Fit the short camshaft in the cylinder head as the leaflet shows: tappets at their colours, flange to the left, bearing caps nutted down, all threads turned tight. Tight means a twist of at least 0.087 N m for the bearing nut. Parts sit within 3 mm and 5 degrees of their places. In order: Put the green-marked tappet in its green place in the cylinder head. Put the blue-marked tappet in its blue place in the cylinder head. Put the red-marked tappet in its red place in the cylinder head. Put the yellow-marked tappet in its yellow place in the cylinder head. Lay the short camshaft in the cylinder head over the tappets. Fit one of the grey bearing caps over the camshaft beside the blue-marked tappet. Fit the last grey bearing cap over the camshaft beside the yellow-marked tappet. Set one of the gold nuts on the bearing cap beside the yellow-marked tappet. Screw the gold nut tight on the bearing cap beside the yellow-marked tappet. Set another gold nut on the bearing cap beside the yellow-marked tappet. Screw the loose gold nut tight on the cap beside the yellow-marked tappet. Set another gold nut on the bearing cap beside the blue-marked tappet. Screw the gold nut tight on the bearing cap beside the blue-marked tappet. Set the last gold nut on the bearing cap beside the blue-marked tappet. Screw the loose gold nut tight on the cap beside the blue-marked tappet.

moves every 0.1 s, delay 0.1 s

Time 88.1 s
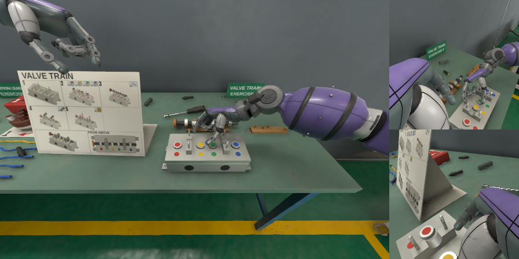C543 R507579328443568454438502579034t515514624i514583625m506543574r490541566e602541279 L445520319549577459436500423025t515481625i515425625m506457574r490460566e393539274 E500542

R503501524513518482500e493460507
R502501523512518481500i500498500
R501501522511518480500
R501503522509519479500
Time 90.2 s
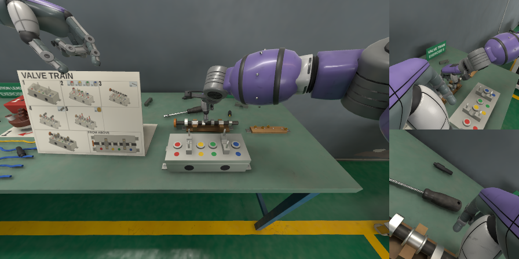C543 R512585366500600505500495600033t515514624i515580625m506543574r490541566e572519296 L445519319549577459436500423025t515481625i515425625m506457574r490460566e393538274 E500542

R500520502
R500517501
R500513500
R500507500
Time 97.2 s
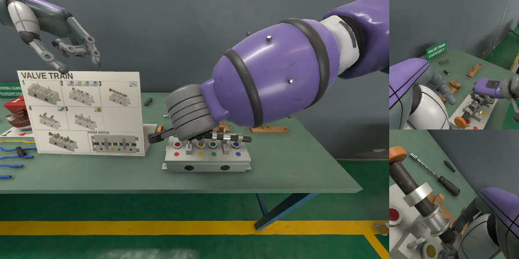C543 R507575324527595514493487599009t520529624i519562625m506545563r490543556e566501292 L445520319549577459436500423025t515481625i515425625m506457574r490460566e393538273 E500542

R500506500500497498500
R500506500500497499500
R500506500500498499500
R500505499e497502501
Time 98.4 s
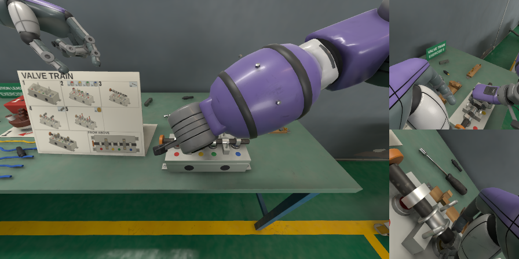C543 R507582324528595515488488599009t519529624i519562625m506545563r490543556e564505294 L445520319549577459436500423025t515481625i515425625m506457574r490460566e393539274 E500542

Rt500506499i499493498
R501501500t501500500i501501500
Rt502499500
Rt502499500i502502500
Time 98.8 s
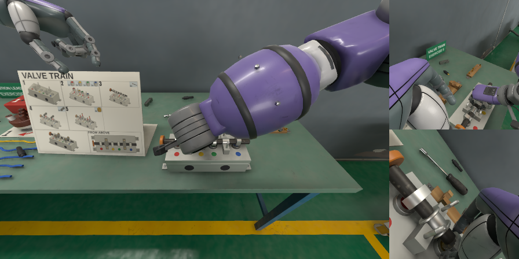C543 R507582324528595515488488599011t518528624i517563625m506545563r490543556e564505294 L445520319549577459436500423025t515481625i515425625m506457574r490460566e393539274 E500542

Rt501499500i501502500
Rt500495500i500506500m500500502r500499502
Rt497489500i498511500m500499506r500499505
Rt496489500i497509500r500499505
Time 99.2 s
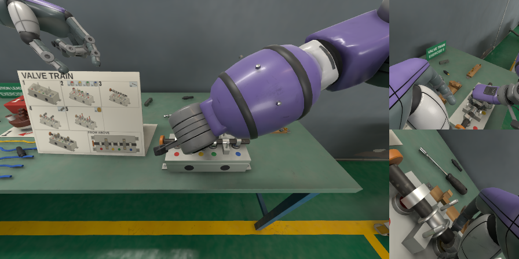C543 R507582324528595515488488599017t519524624i519568625m506545564r490542557e564505294 L445520319549577459436500423025t515481625i515425625m506457574r490460566e393539274 E500542

Rt496493500i497506500m500500506r500499506
Rt497496500m500500506r500499505
Rt499500500i499501500r500499504
Rt500502500m500500503r500499503
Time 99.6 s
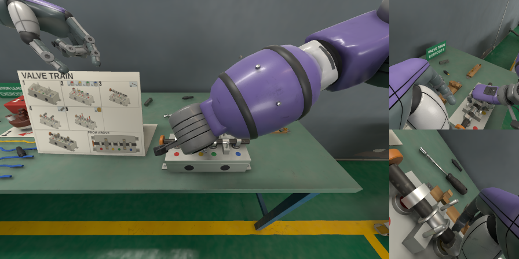C543 R507582324528595515488488599030t514515624i516576625m506544572r490541564e564505294 L445520319549577459436500423025t515481625i515425625m506457574r490460566e393539274 E500542

hold
Rm500500501r500500501
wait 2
R500493500t500496500i499505500
R500484500
R500474500i500504500e505483492
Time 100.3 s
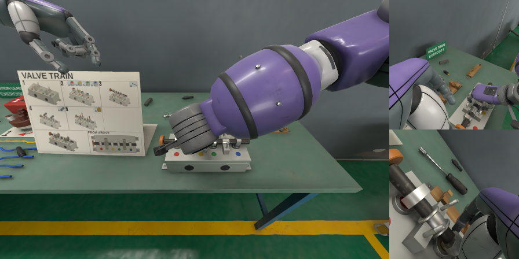C543 R507582324528595515488488599029t515517624i515577625m506544574r490540566e564505294 L445520319549577459436500423025t515481625i515425625m506457574r490460566e393538274 E500542

R500468500e506481490
R500464500e507479488
R500464500
R499469500
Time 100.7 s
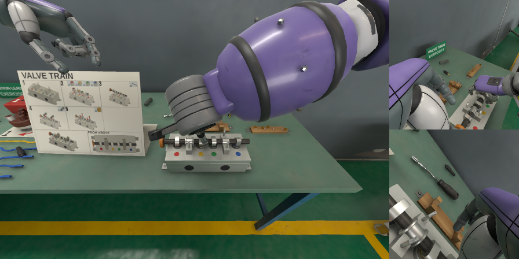C543 R507569324528595515488487598034t515513624i515581625m506544574r490540566e567498290 L445519319549577459436500423025t515481625i515425625m506457574r490460566e393538274 E500542

R500479500e505495496
R500488500e504500499
hold
hold
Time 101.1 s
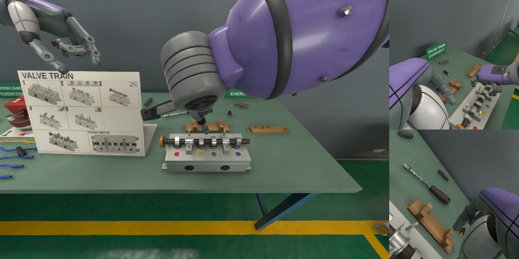C543 R507560324528595515488487598034t515513624i515581625m506544574r490540566e569494288 L445520319549577459436500423025t515481625i515425625m506457574r490460566e393539274 E500542

hold
B501500500
B506504500
B517510500
B529517500
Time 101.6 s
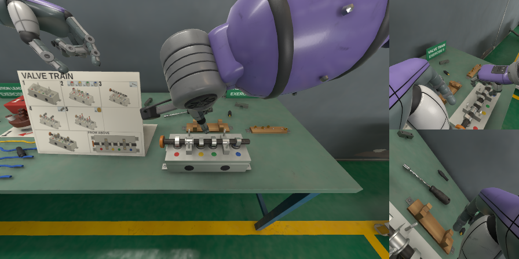C542 R507560324528595516488487598034t515513624i515581625m506544574r490540566e569495288 L445519319548577459436500423025t515481625i515425625m506457574r490460566e392539274 E500542

B540524500
B548529499
B553532499
B556534499
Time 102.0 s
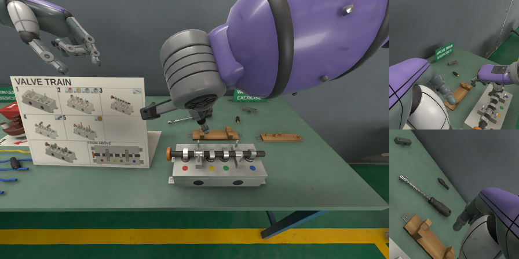C543 R507560324528595515488487598034t515513624i515581625m506544574r490540566e569494288 L445519319548577459436500423025t515481625i515425625m506457574r490460566e393538274 E500542

B555533500
B553532499
B546528499
B537523499
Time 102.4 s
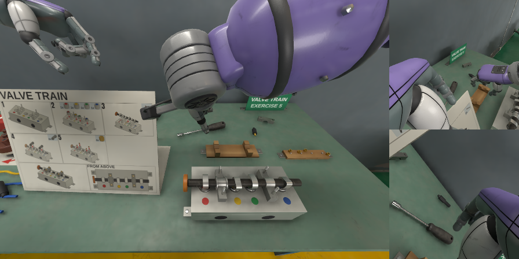C543 R507560324528595515488488599034t515513624i515581625m506544574r490540566e569494288 L445519319549577459436500423025t515481625i515425625m506457574r490460566e393538274 E500542

B525515500
B513508500
hold
hold
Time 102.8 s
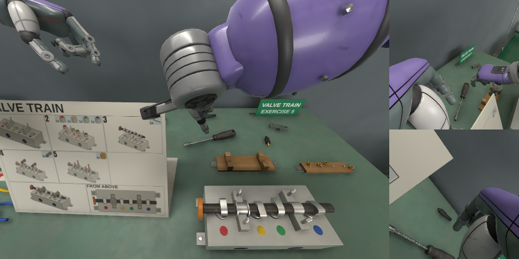C543 R507560324529595515488488599034t515513624i515581625m506544574r490540566e569494288 L445520319549577459436500423025t515481625i515425625m506457574r490460566e393538273 E500542

hold
hold
hold
hold
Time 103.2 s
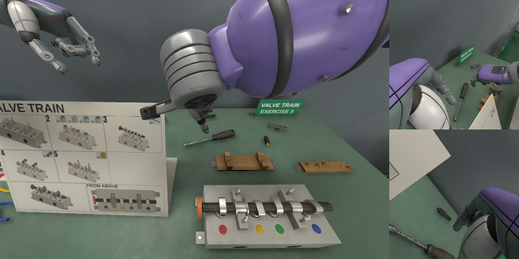C543 R507560324528595515488487598034t515513624i515581625m506544574r490540566e569495288 L445519319548577459436500423025t515481625i515425625m506457574r490460566e393538274 E500542

hold
R499501506500500502500t501497500i500503500
R498502515499501504500t501491500i500508500
R497504530498503509500t500486500i500513500
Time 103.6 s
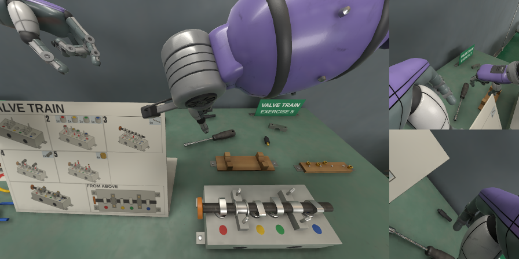C543 R507560326527595515488487599036t515512624i515582625m506544574r490540566e569495288 L445519319549577459436500423025t515481625i515425625m506457574r490460566e393538274 E500542

R496505543497505515500t500484500i500516500
R495506553496507521500e513524507
R495507557496508526500t500494500e512527507
R495508557497508528500e511529507
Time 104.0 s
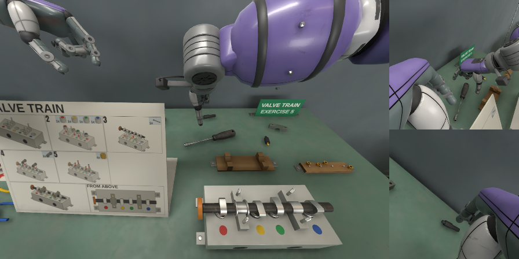C543 R504562343506599509499491600062t515495624i515600625m506544574r490540566e573503291 L445519319548577459436500423025t515481625i515425625m506457574r490460566e393538274 E500542

R493511554498508529500
R483516550499509529500
R474523541499508527500
R468524528500506521500
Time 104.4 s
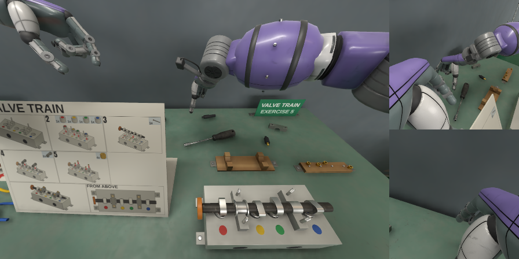C543 R498567364468594507513497599063t515494624i515600625m506544574r490540566e574515294 L445519319548577459436500423025t515481625i515425625m506457574r490460566e393538274 E500542

R469522515501504515500e483524508
R471519506501503509500e480514507
R474517502
R476515502
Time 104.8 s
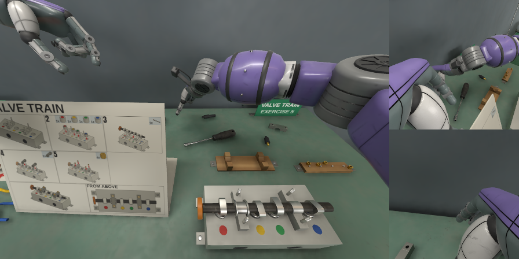C543 R485576370452587509518500598063t515494624i515600625m506544574r490540566e567526298 L445519319548577459436500423025t515481625i515425625m506457574r490460566e393538274 E500542

R477516501
R477515502
R477514502
R478514502
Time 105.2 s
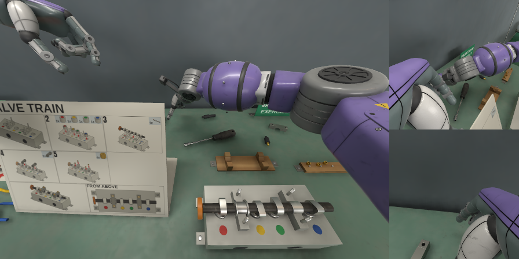C543 R476582371451587509518500598063t515494624i515600625m506544574r490540566e558530300 L445519319548577459436500423025t515481625i515425625m506457574r490460566e393538274 E500542

R479514501
R481513501
R485509501
R492505501
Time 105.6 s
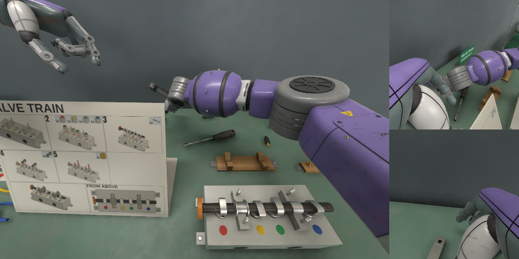C543 R468587372451587509518500598063t515494624i515600625m506544574r490540566e549534301 L445519319548577459436500423025t515481625i515425625m506457574r490460566e393538274 E500542

hold
R500500500
R500500500500500501500e500497500
hold
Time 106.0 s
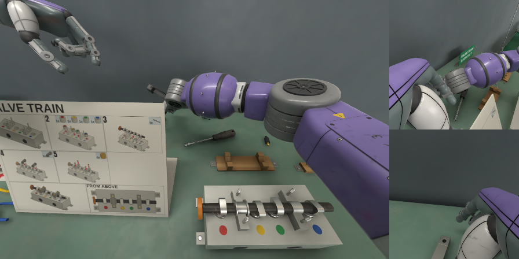C543 R466588372451587509519500598063t515494624i515600625m506544574r490540566e547535301 L445519319548577459436500423025t515481625i515425625m506457574r490460566e393538274 E500542

hold
R498505501
R496509501
R494515501
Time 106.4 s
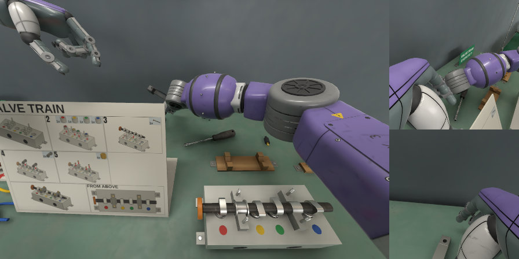C543 R466589373451586509519500598063t515494624i515600625m506544574r490540566e547535301 L445520319549577459436500423025t515481625i515425625m506457574r490460566e393539274 E500542

R492518502
R492519502
R493517502
R495514501
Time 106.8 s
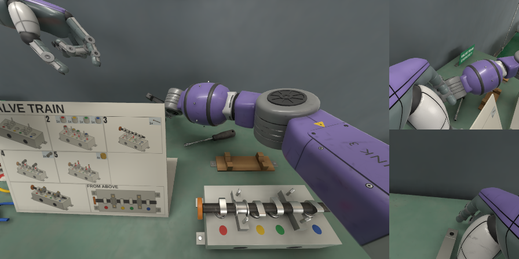C543 R463596373451587509518500598063t515494624i515600625m506544574r490540566e542540300 L445520319548577459436500423025t515481625i515425625m506457574r490460566e393539274 E500542

R495511501
hold
hold
R500500500
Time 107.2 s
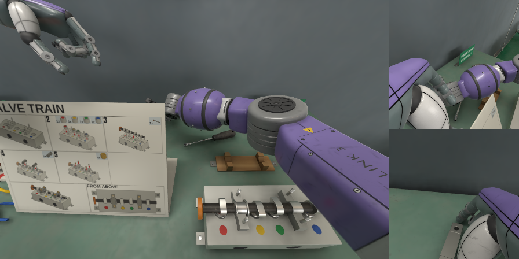C543 R462600374451586509518500598063t515494624i515600625m506544574r490540566e539543300 L445520319549577459436500423025t515481625i515425625m506457574r490460566e393539274 E500542

hold
Rt500503500i500497500
Rt500505500i500495500
Rt500505500i500495500
Rt500504500i500496500
Rt500505500i500496500
Ri500496500
Rt500504500i500496500
Rt500504500i500496500
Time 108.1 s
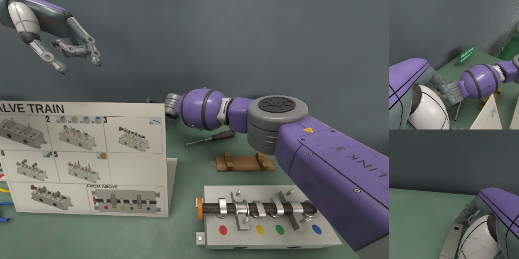C543 R461600374451586509518500598051t515502624i515592626m506544574r490540566e539543300 L445520319549577459436500423025t515481625i515425625m506457574r490460566e393539274 E500542

Rt500500499i499500500
Rt500508500i500492500m500500499r500500499
Rt501517500i501484500m500500497r500500497
Rt501523499i502477499
Rm500500497r500500497
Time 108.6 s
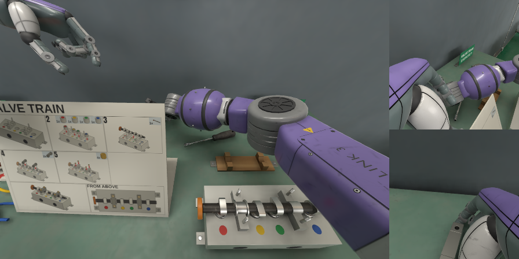C543 R462600374451586509518500598047t515504624i515589625m506544573r490540565e539543300 L445520319549577459436500423025t515481625i515425625m506457574r490460566e393539274 E500542

Rt501524498i501476498m500500497r500500497
Rm500500497
Rm500500497r500500497
hold
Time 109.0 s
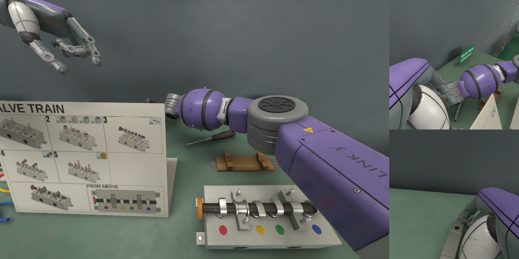C543 R461600374451586509518500598046t515505624i515588625m506544569r490540561e539543300 L445520319549577459436500423025t515481625i515425625m506457574r490460566e393539274 E500542

R500499500m500500497r500501497
R502494499
R505488499m500500497r500501498
R509481499e513485503
